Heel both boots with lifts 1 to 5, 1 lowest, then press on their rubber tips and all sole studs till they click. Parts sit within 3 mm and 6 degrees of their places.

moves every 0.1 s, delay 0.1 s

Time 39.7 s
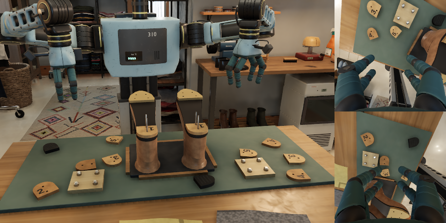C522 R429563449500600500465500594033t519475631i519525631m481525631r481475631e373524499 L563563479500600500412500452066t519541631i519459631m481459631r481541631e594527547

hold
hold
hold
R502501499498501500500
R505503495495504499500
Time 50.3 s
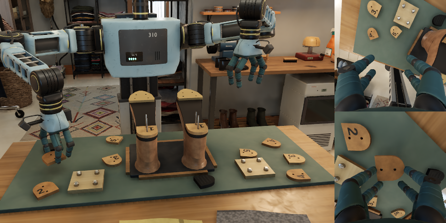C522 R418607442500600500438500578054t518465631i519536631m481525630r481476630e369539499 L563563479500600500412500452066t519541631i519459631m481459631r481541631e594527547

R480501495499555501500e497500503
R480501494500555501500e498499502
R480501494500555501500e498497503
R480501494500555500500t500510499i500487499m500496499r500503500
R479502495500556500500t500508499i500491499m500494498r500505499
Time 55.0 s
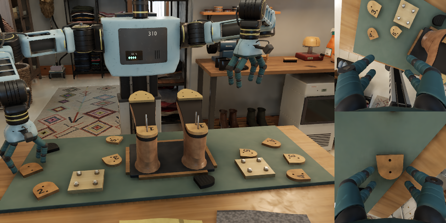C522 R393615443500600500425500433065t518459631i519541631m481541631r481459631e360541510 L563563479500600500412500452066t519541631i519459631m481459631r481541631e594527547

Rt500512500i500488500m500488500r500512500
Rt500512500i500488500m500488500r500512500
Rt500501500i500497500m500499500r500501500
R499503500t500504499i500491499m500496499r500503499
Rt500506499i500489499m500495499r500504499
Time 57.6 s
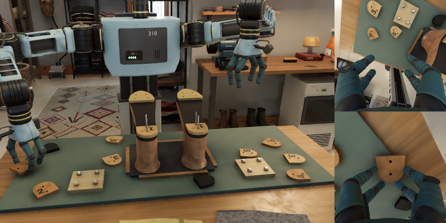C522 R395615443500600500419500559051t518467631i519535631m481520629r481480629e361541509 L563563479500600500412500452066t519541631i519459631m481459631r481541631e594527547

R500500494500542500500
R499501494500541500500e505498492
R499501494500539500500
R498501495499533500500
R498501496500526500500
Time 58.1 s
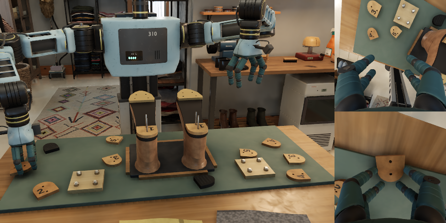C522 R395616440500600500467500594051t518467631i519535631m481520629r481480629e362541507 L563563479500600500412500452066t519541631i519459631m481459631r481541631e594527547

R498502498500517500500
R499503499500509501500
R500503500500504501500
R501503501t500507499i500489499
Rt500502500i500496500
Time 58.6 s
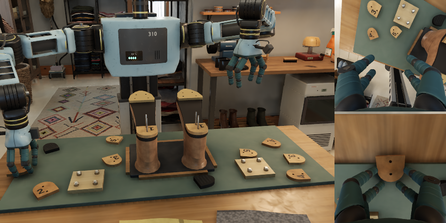C522 R394617439500600500487500599051t518467631i519535631m481520629r481480629e363542506 L563563479500600500412500452066t519541631i519459631m481459631r481541631e594527547

Rt500499500i500501500m500501500r500499500
Rt500497500i500503500m500503500r500497500
Rt500495500i500505500m500506500r500494500
Rt500487500i500513500m500520502r500481502
Rt500491500i500508500m500519502r500481502
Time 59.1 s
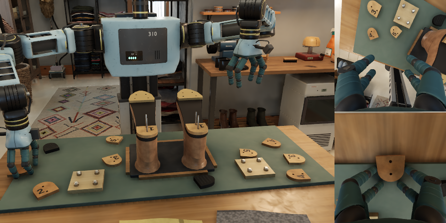C522 R395617439500600500487500599060t518463631i519539631m481524629r481476629e363542506 L563563479500600500412500452066t519541631i519459631m481459631r481541631e594527547

Rt500496500i500502500m500516502
Rr500492501
Rm500504500r500496500
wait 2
R500498501m500499500r500500499
R500494501t500504500i500495500m500494500r500506500
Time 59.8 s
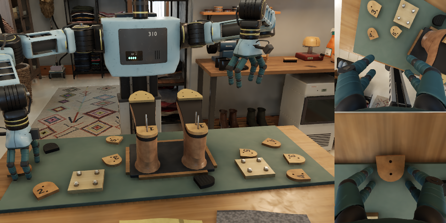C522 R395617439500600500487500599071t518456631i519544631m481543631r481457631e363542506 L563563479500600500412500452066t519541631i519459631m481459631r481541631e594527547

R499487501t500502500i500498500m500499500r500501500
R496480501t500503500i500495500m500495500r500505500
R491476500t500499500i500501500m500502500r500498500
R488478500
R487483500t500499500
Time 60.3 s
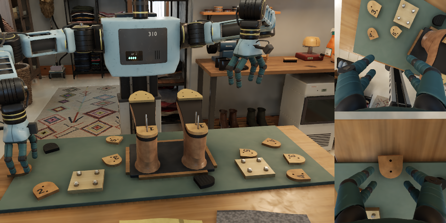C522 R394613439500600500487500599065t518459631i519540631m481539631r481461631e362540507 L563563479500600500412500452066t519541631i519459631m481459631r481541631e594527547

R491490500
hold
hold
hold
hold
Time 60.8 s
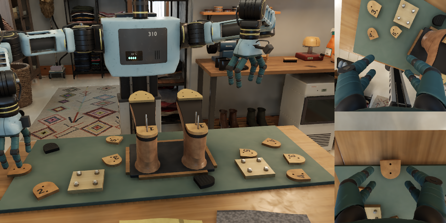C522 R390608438500600500487500599067t518458631i519542631m481541631r481458631e361540508 L563563479500600500412500452066t519541631i519459631m481459631r481541631e594527547

R500497501500500497500
R499495501500500493500
R496495501502500484500
R493498501503499476500
R492502501505499466500
R491505500505499461500
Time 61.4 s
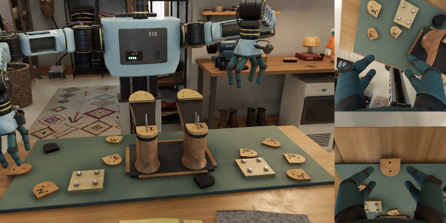C522 R389607438515599502487500599067t518458631i519542631m481541631r481458631e360540510 L563563479500600500412500452066t519541631i519459631m481459631r481541631e594527547

R492506500505499461500
R494506499504500465500
R497505499503500473500
R499504500502500480500
R500503501501500488500
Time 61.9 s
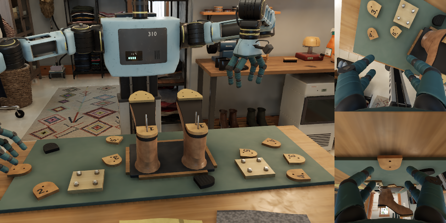C522 R387609438560580509486499599067t518458631i519542631m481541631r481458631e363546506 L563563479500600500412500452066t519541631i519459631m481459631r481541631e594527547

R500504502500500493500
R500509502
R501513502
R501514501
R501511501
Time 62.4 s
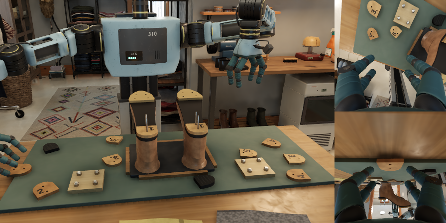C522 R387612438571569510485501599067t518458631i519542631m481541631r481458631e367550503 L563563479500600500412500452066t519541631i519459631m481459631r481541631e594527547

R501508501
Rt500505500i500495500m500494500r500506500
R500502502t500512500i500489500m500488500r500512500
Rt500512500i500489500m500488500r500512500
Rt500512500i500488500m500488500r500512500
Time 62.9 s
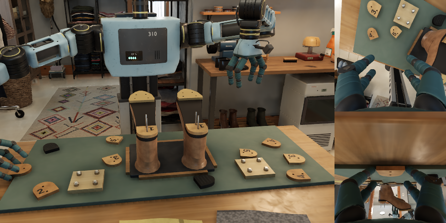C522 R387615438571569510485501599063t518461631i519540631m481539631r481461631e368552502 L563563479500600500412500452066t519541631i519459631m481459631r481541631e594527547

Rt500502499i500496499m500498499r500502499
Rt500505499i500489498m500494499r500506499
Rt500509497i500482496m500489497r500510497
Rt500511498i500481496m500488497r500512497
Rt500514497i500479496m500488497r500512497
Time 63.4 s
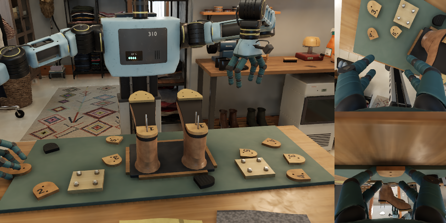C522 R387616438571569510485500599052t518467631i519535631m481525630r481475630e368552502 L563563479500600500412500452066t519541631i519459631m481459631r481541631e594527547

Rm500493498
Rr500504499
Rm500499500r500501500
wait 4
R501498501500500501500
R502496501500500505500
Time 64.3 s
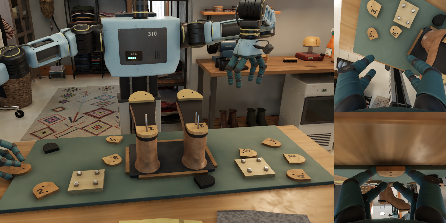C522 R387616438571569510485500599051t518468631i519535631m481514628r481486627e368552502 L563563479500600500412500452066t519541631i519459631m481459631r481541631e594527547

R504493502499500510500
R506489503497500519500
R509486504496499526500
R511484503495499531500
R513485503495500533500e491479508
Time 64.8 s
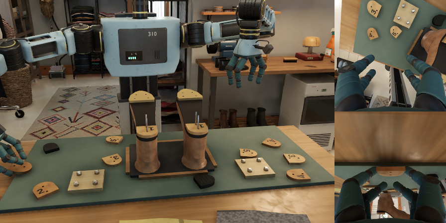C522 R388613438557582509485500599051t518468631i519535631m481514628r481486627e363546507 L563563479500600500412500452066t519541631i519459631m481459631r481541631e594527547

R514487502494500534500
R514489503494500534500
R514491503495500534500
R514494503495500534500
R514496503495500534500
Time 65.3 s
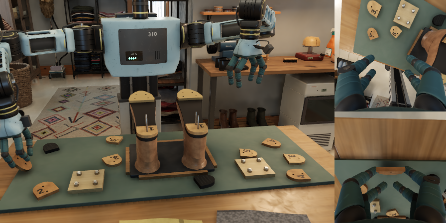C522 R393609439510599502485500599051t518468631i519535631m481514628r481486627e361539509 L563563479500600500412500452066t519541631i519459631m481459631r481541631e594527547

R514498502494500534500
R514500503495500534500
R514502503495500534500
R513504503495500534500
R513506503495500534500e544503467
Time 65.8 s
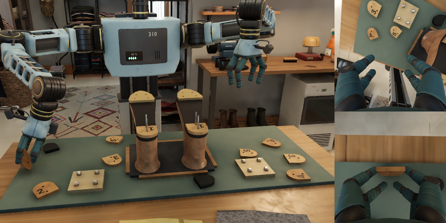C522 R398608440461592494485500599051t518468631i519535631m481514628r481486627e370538499 L563563479500600500412500452066t519541631i519459631m481459631r481541631e594527547

R513507503495500534500e549506467
R512508503495499533500
R510508503495499530500
R508508503496500524500
R506506502497500517500
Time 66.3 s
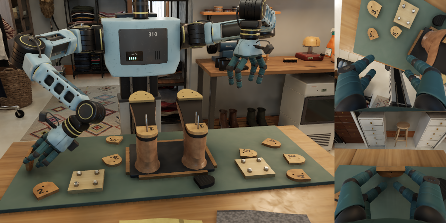C522 R402611440419558488485500599051t518468631i519535631m481514628r481486627e389541486 L564563479500600500412500452066t519541631i519459631m481459631r481541631e594527547

R503504502498500510500
R501502501499500505500
hold
R500500501
hold
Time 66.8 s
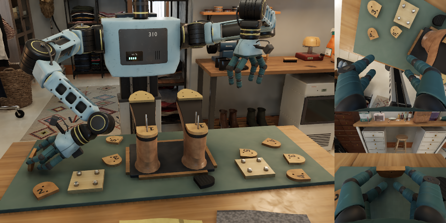C522 R403612440413547487485500599051t518468631i519535631m481514628r481486627e398545483 L564563479500600500412500452066t519541631i519459631m481459631r481541631e594527547

hold
Rt500507499i500489499
R499500501t500501500i500501500
Rt500498500i500502500m500502500r500498500
Rt500496500i500504500m500505501r500495501
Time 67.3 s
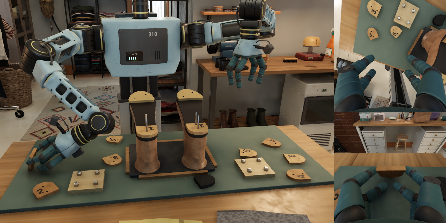C522 R404612441413547487485500599053t518467631i519537631m481514628r481486627e398545483 L564563479500600500412500452066t519541631i519459631m481459631r481541631e594527547

Rt500489500i500509500m500518502r500482502
Rt500481500i500518499m500530503r500470503
Rt500488500i500512499m500527502r500473502
Rt500495500i500504500m500519501r500481501
Rm500510500
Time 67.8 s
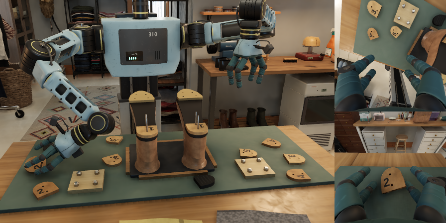C522 R404612441413547487485500599084t518450631i519551631m481542631r481458631e398545483 L564563479500600500412500452066t519541631i519459631m481459631r481541631e594527547

Ri500498500
Rr500498500
hold
Rr500499500
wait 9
R502498502
R507494502
R512490503500500496500t500501500i500499500m500499500
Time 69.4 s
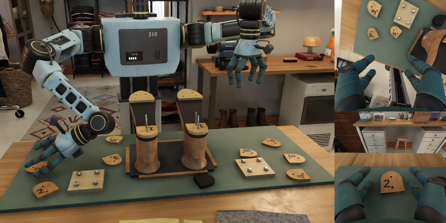C522 R404612441413547487485500599082t518451631i519549631m481548631r481452631e398545483 L563563479500600500412500452066t519541631i519459631m481459631r481541631e594527547

R514487503502500489500
R511486503503500478500t500502500i500496500m500496500r500504500
R505488502506500466500t500506500i500490500m500490500r500510500
R500489501507500456500t500502500i500497500m500497500r500503500
R496490501507500451500t500507500i500491500m500492500r500508500
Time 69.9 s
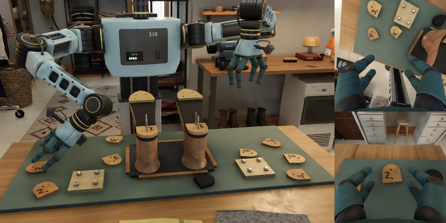C522 R409608442429570490485500599072t518455631i519543631m481543631r481457631e391540485 L564563479500600500412500452066t519541631i519459631m481459631r481541631e594527547

R496490501507500452500t500502500i500501500m500501500r500499500
R496491500506500457500i500501500m500501500r500499500
R497493500505500464500t501500500i500502500m500502500r500499500
R498495499504501472500
R498497500503501481500
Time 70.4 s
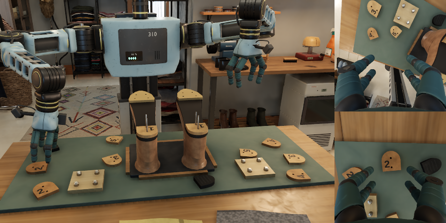C522 R409605442485599498485500599068t519458631i519542631m481542631r481458631e369538499 L563563479500600500412500452066t519541631i519459631m481459631r481541631e594527547

R499498501502500488500
R499499501501500493500t499500500
hold
hold
hold
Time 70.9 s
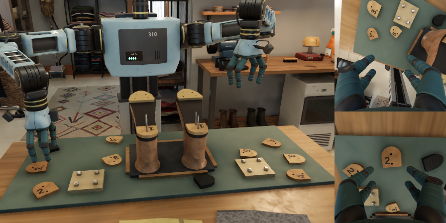C522 R409605441500600500485500599068t518458631i519542631m481542631r481458631e365539504 L563563479500600500412500452066t519541631i519459631m481459631r481541631e594527547

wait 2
R496505503500497500500t500503500i500495500m500496500r500505500
R492512504500494500500t500507500i500490500m500490500r500510500
R491524504500493500500t500503500i500496500m500496500r500504500
R492531503499493500500t500499500i500502500m500502500r500497500
R495532502i500505500r500495500e503505496
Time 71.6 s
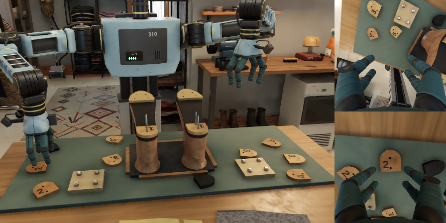C522 R407610442500600500479500598058t518462631i519536631m481536631r481464631e364540505 L563563479500600500412500452066t519541631i519459631m481459631r481541631e594527547

R498526502
R500515502
hold
Rt500506500i500494500m500494500r500506500
R500503501t500512500i500488500m500488500r500512500
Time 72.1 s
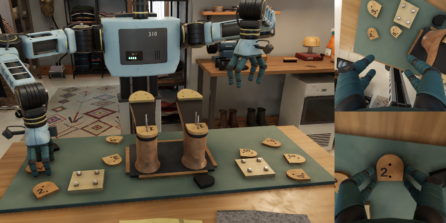C522 R406618442500600500476500597064t518460631i519540631m481540631r481460631e365542504 L563563479500600500412500452066t519541631i519459631m481459631r481541631e594527547

Rt500512500i500488500m500488500
Rt500511500i500488500m500488500r500512500
Rt500501500i500498500m500499500r500501500
Rt500504499i500492499m500495499r500503499
Rt500507498i500487498m500491498r500505498
Ri500488499r500505499
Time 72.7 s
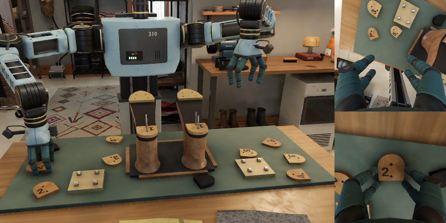C522 R406617443500600500476500597053t518468631i519537631m481535631r481470631e365542504 L564563480500600500412500452066t519541631i519459631m481459631r481541631e594527547

Rt500508499i500487499r500507499
Ri500486498m500494499r500506499
hold
hold
R499501501
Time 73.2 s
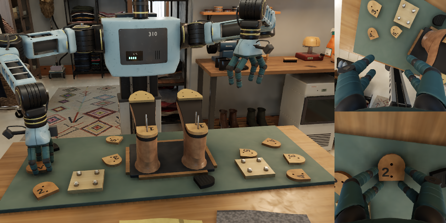C522 R406618442500600500476500597052t518469631i519537631m481524629r481478629e365542504 L564563480500600500412500452066t519541631i519459631m481459631r481541631e594527547

R499496501
R499489501
R500481501
R500476501
R501481502
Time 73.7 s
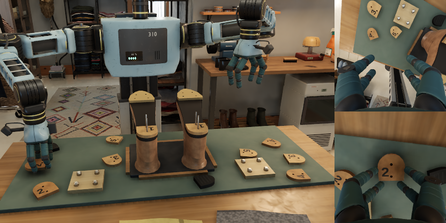C522 R406614442500600499476501597052t518468631i519536631m481523629r481479629e364541505 L563563479500600500412500452066t519541631i519459631m481459631r481541631e594527547

hold
hold
hold
hold
B500501500
